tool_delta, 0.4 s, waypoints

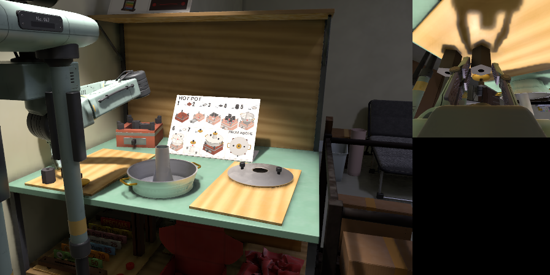R -531 419 1215, 33 86 -38, 75 0 66, 44. Base. Camera 1242, 0 25 97, 100 -1 0

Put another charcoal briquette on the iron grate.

R500500500500500500484 B500500500
